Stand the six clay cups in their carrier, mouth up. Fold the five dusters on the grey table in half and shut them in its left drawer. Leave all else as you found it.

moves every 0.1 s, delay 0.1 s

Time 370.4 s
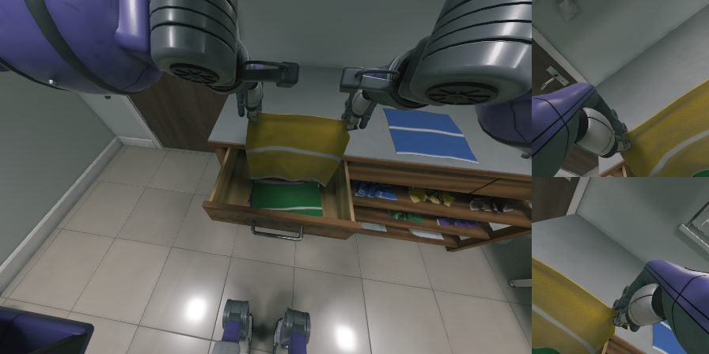C556 R541557323502599514514486598000t512545625i523550626m503551627r487547622e608527269 L494557330502599514485514402000t517459625i522449626m506454625r487453622e413514300 E508556

hold
hold
hold
hold
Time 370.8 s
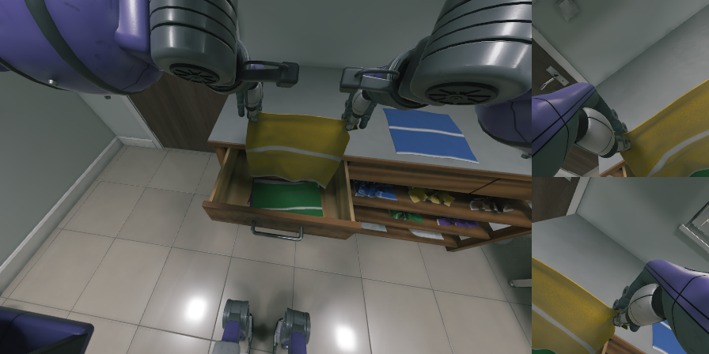C556 R541557323502599514514486598000t512545625i523550626m503551627r487547622e608527269 L494557330502599514485514402000t517459625i522449626m506454625r487453622e413514300 E508556

hold
hold
hold
R500501500 L499501499499500500500
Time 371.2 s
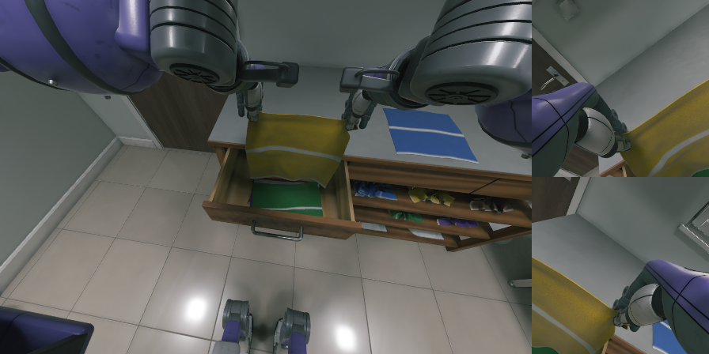C556 R541557323502599514514486598000t512545625i523550626m503551627r487547622e608527269 L494557330502599514485514402000t517459625i522449626m506454625r487453622e413514300 E508556

R501505497498500501500 L498505497498500500500
R501510493496500501500e502500497 L497510494496500501500
R500515490495500501500 L497515490495500501500e500504500
R499518487495500501500 L498518487495500501500e500504501
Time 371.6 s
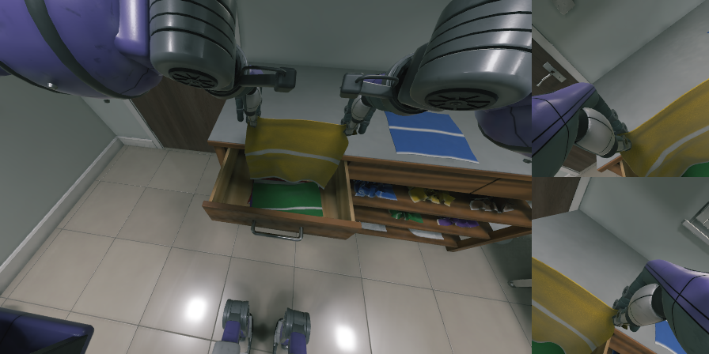C556 R541560321501599510514490598000t512545625i523550626m503551627r487547622e608527268 L493560328502599510485510402000t517459625i522449626m506454625r487453622e412514300 E508556

R498520484495500500500 L497520485495500501500e500505500
R498520482495500500500 L497521483495500501500
R498519483495500501500 L497519483495500501500
R498518483496501501500 L497518482496500501500
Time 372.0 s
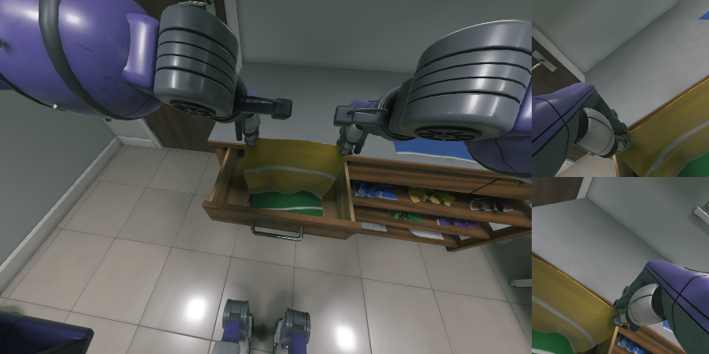C556 R540568314501600503514497599000t512545625i523550626m503552627r487547622e609530267 L492568321501600503485503401000t517459625i522449626m506454625r487453622e412517300 E508556

R498516485 L497516484
R498515486499500500500 L498515486499500500500
R499513490 L499512491
R499511493 L499512493
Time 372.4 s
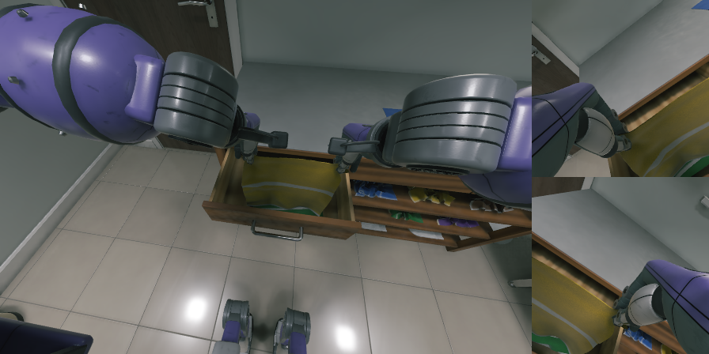C556 R540575307500600501515499599000t512545625i523550626m503552627r487547622e610534266 L491575315500600500485500401000t517459625i522449626m506454625r487453622e412521300 E508556

R500510498 L499511497
R500511501 L500511501
R501513506 L501512507
R502514510 L501514511
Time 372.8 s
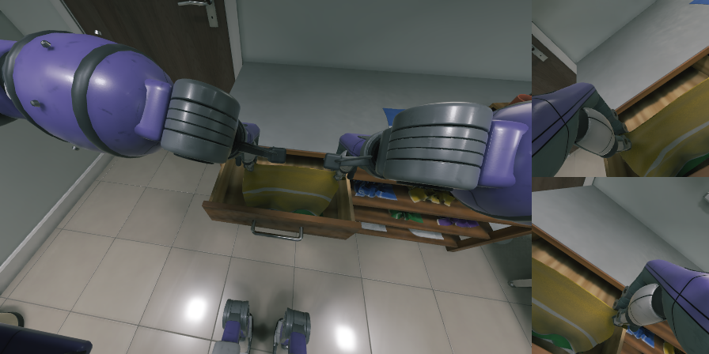C556 R539580307500600500515500599000t512545625i523550626m503552627r487547622e610537265 L491580314500600500485500401000t517459625i522449626m506454625r487453622e412524301 E508556

R503515514 L501516514e501507500
R503517517501500500500 L502517516501500500500e502506501
R503519518502500500500e499506500 L503519518502500500500e503508502
R503519519502500500500 L503520520502500500500e503509502
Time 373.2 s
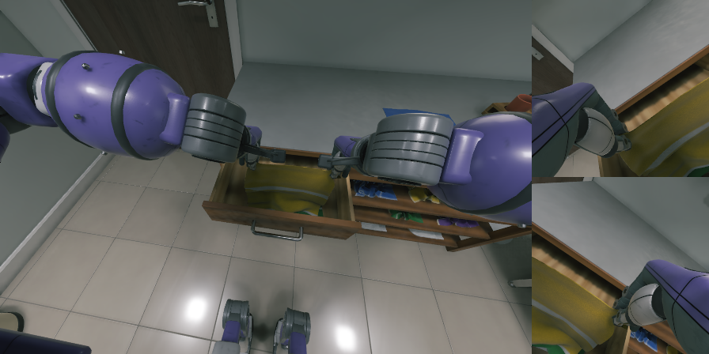C556 R540586313500600501515499599000t512545625i523550626m503552627r487547622e609540265 L492586320500600501485501401000t517459625i522449626m506454625r487453622e413527301 E508556

R503520520502500500500 L502520521502500500500
R503520521502500500500 L502520521502500499500
R503520521502500500500 L502520521502500499500
R504520521503500500500 L503520521503500500500
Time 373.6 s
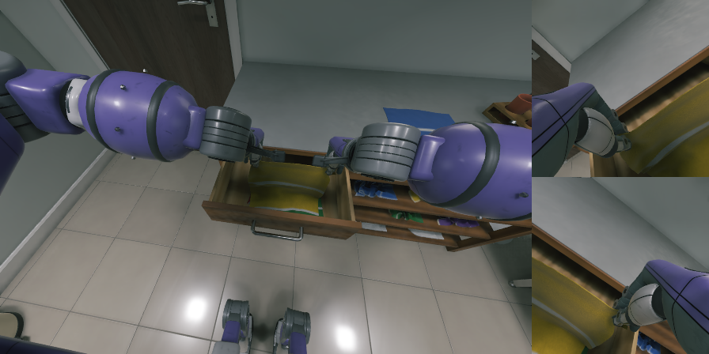C556 R542594321501600503515497599000t512545625i523550626m503552627r487547622e608543265 L493594329501600503485503401000t517459625i522449626m506454625r487453622e414531302 E508556

R504520519 L503519520
R503518517502500500500 L502518518502500499500
R502516517502500500500e494505504 L502517517502499499500
R502515516502500500500e495503504 L502515515
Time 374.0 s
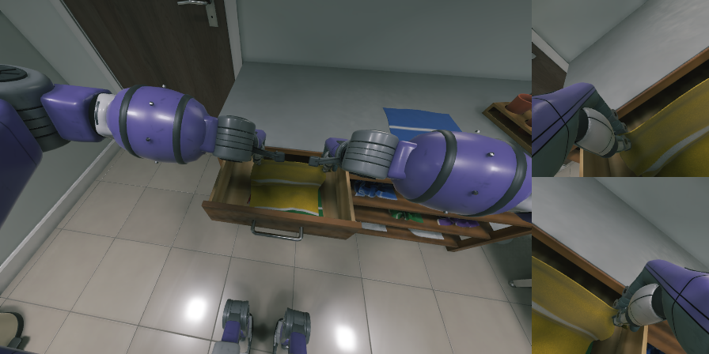C556 R543602329501600506514494599000t512545625i523550626m503552627r487547622e606547266 L494602337501600506485506401000t517459625i522449626m506454625r487453622e416536302 E508556

R503513513502500500500 L502513513502500500500
R502512510502500500500 L501511510503500500500
R501508506503500499500 L501508507
R501505503 L500505504502500499500
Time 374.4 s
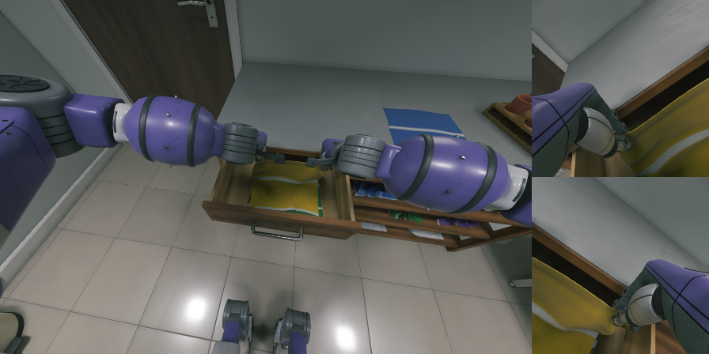C556 R543608334501600508514492599000t512545625i523550626m503552627r487547622e604549267 L495608341501600509486509401000t517459625i522449626m506454625r487453622e419539303 E508556

R501502501 L500503502
R500501501
hold
hold
hold
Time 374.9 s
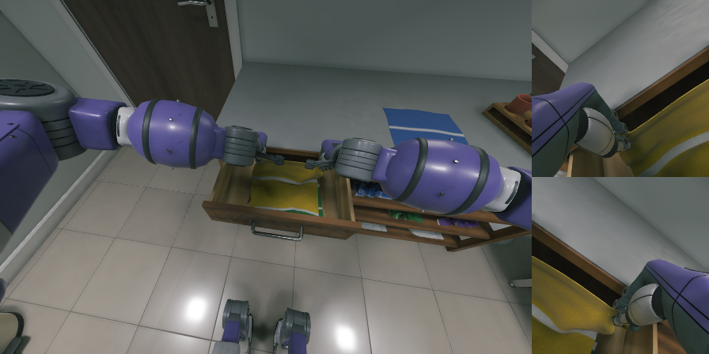C556 R544609335502599510514490598000t512545625i523550626m503551627r487547622e604550268 L495609342502599510486510402000t517459625i522449626m506454625r487453622e419540303 E508556

R500500494 L499500494e499497500
R499501488 L498501488
R498502484 L497502484
R497504482 L496504482
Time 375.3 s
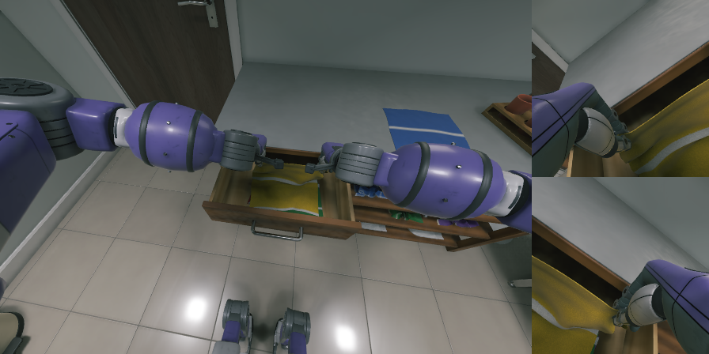C556 R543609332502599510514490598000t512545625i523550626m503551627r487547622e604550267 L495609339502599510486510402000t517459625i522449626m506454625r487453622e418540302 E508556

R497506481499501501500 L497506480499500501500
R498509480 L497508480
R498510481499500500500 L497511481499500500500e499506498
R497512482 L497513483499500500500
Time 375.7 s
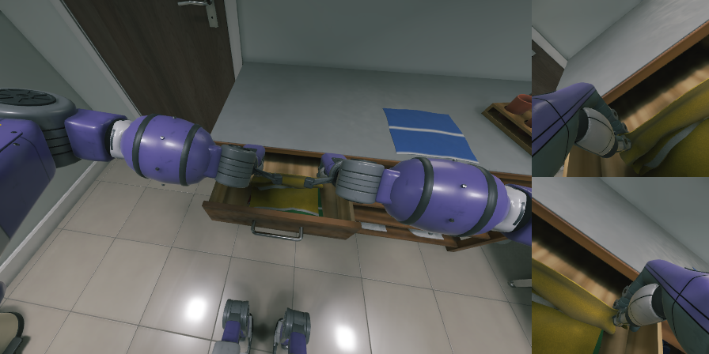C556 R542612324501600509515491598000t512545625i523550626m503551627r487547622e606553264 L494612331501600509485510402000t517459625i522449626m506454625r487453622e417543301 E508556

R498515483499500500500e501505496 L497515484
R498516485 L497516485499500500500
R498517487499500500500 L498517486498500500500
R498518488499500500500 L498518489
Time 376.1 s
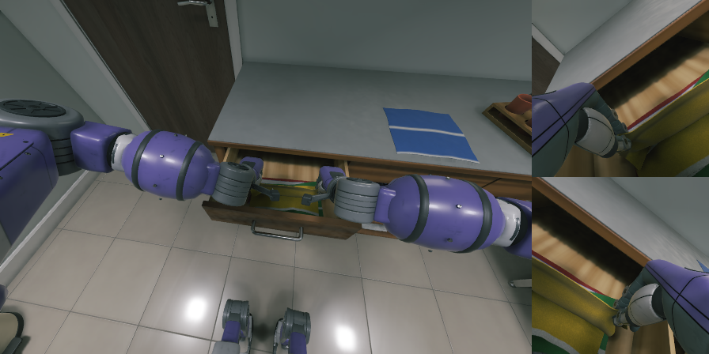C556 R541618317501600508515492599000t512545625i523550626m503552627r487547622e606555262 L493618324502600508485508401000t517459625i522449626m506454625r487453622e417546300 E508556

R499517491499500500500 L499517492
R500516494 L499516493499500501500
R500514495499500500500 L499514495e503505500
R500512496499500501500 L499512496499500500500e503503500
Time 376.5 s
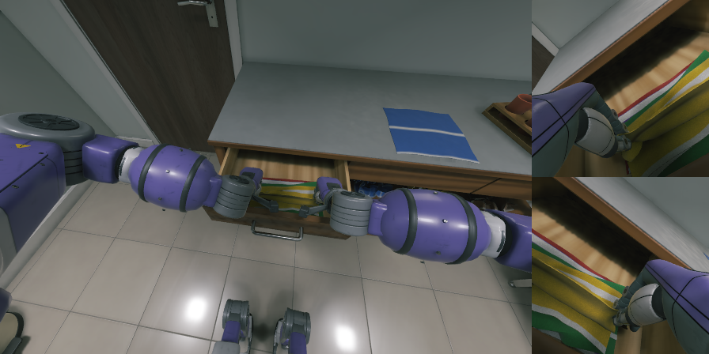C556 R540625313501600507514493599000t512545625i523550626m503552627r487547622e605559260 L492625321501600506485507401000t517459625i522449626m506454625r487453622e417551298 E508556

R500508498499500501500 L499508498499500500500
R500505499499500500500 L499505499
hold
L500501500
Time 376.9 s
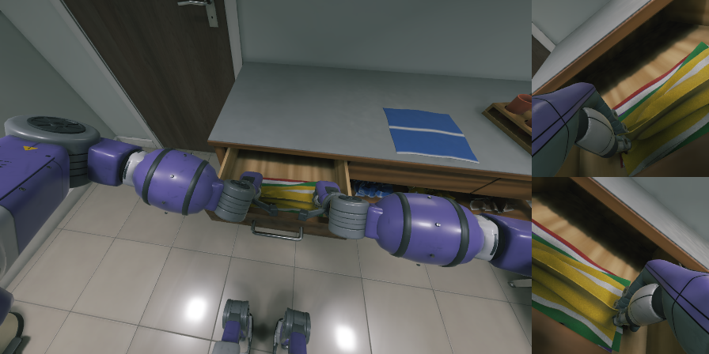C556 R540628313501600505514494599000t512545625i523550626m503552627r487547622e605560259 L492628320501600505486506401000t517459625i522449626m506454625r487453622e418552298 E508556

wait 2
R501492502501500500500 L500492502
R501482504502500500500 L500483504502500500500
R501473506503500500500e504487504 L500474507503500500500
R501469507503500499500 L501469507503500499500
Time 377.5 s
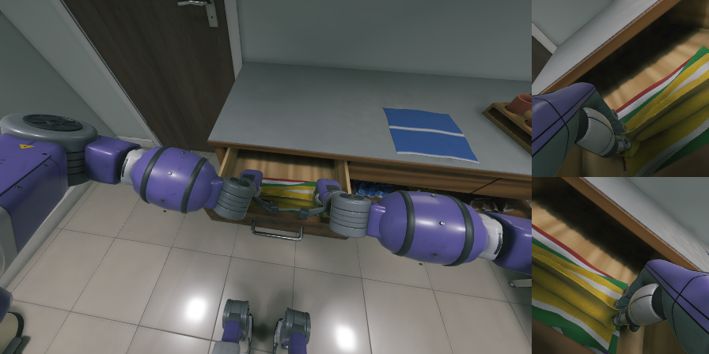C556 R540625313501600507514493599000t512545625i523550626m503552627r487547622e605559259 L492625321501600507486507401000t517459625i522449626m506454625r487453622e417551299 E508556

R502465509503500499500 L501464509504500499500e495480504
R502462510503500500500 L501462509504500500500e496480504
R502461509504500500500 L501462510504500500500e497479504
R502462509504501499500 L501463509503500500500
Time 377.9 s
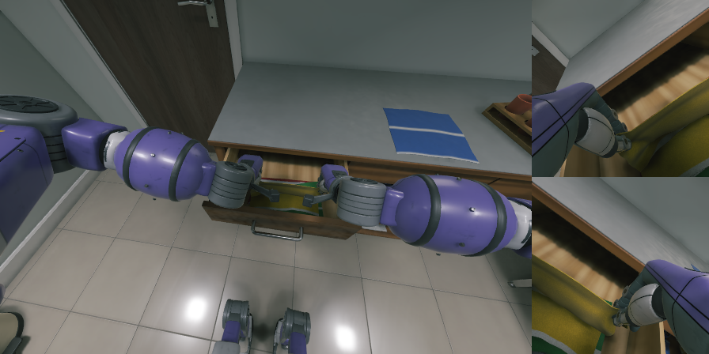C556 R541611317502599511514488598000t512545625i523550626m503551627r487547622e607553261 L493611324502599512486512402000t517459625i522449626m506454625r487453622e416544300 E508556

R501467508504501499500 L501466508503500500500
R501473507503500500500 L501472507503500500500
R502481509504500500500 L501481509504500499500
R502491511504500499500 L501492511504500499500
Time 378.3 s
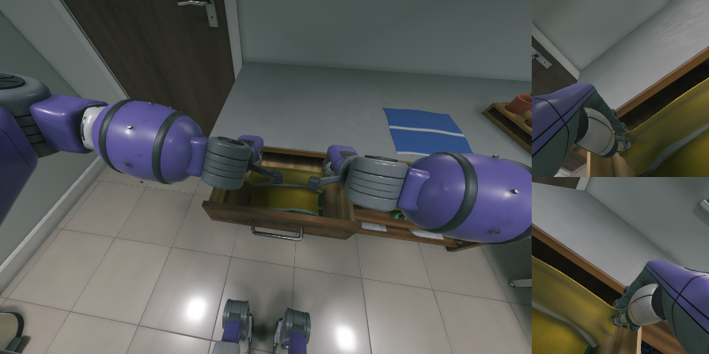C556 R542597321503599517515483597000t512545625i523550626m503551627r487547622e608548263 L493596328502599516486517402000t517459625i522449626m506454625r487453622e414537301 E508556

R502505514504500499500e498500503 L502506514504500500500e503501501
R502515517503500500500 L502515517504500500500e505505502
R503519518504500500500 L503519518504500499500
R503520517504500499500 L503520518504500499500
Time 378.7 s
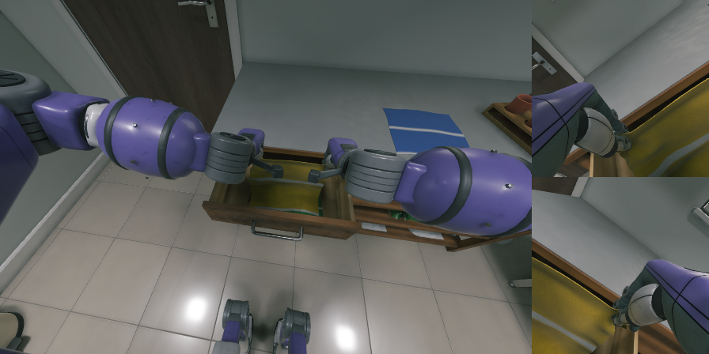C556 R542597327503597522514478596000t512545625i523550626m503551627r487547622e608548264 L494597334503597522486522404000t517459625i522450626m506454625r487453622e415537301 E508556

R503518515504500499500 L502518516504500499500
R503515513504500500500 L502516513504500499500
R502512510504500500500 L501513510504500499500
R501509507504500500500 L501509507504500500500
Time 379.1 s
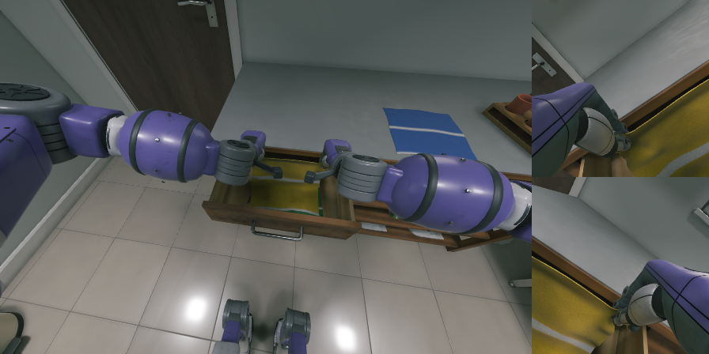C556 R543604333504596527514472595000t512545625i523550626m503551627r487547622e606552264 L495604341504596527486528405000t517459625i522450626m506454625r487453622e417542301 E508556

R500506504
L500502501
hold
hold
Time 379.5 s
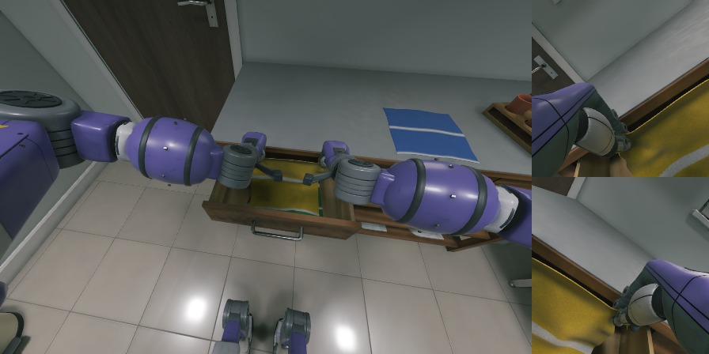C556 R544607335504595531514469594000t512545625i523550626m503551627r487547622e605554264 L495606343504595531486531406000t517459625i522450626m506454625r487453622e418543301 E508556

hold
R501504503503500499500 L500505503503500499500
R502509506506500499500 L501510506506500499500
R501514506508500499500 L501514506508500499500e505511499
R501516504509500499500 L501515505509500499500e505513498
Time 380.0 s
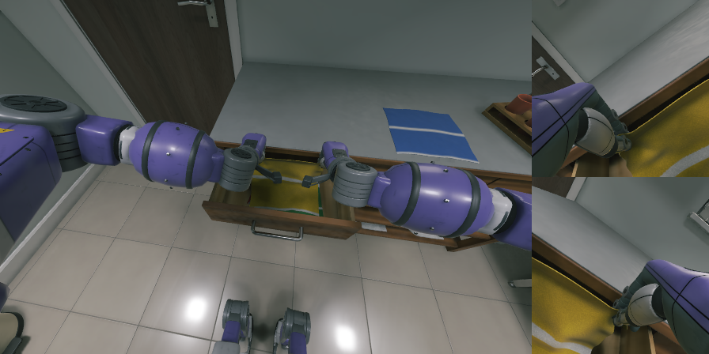C556 R544608337505594534514465593000t512545625i523550626m503551627r487547622e604555264 L496608344505594534486535407000t517459625i522450626m506454625r487453622e418546301 E508556

R501517503509500499500 L500517503508500499500e505515497
R500518501508500499500 L500518501508500499500e505517496
R500517499505500499500 L500517500506500499500e504514497
R500517498503500499500 L499518498503500499500e504512497
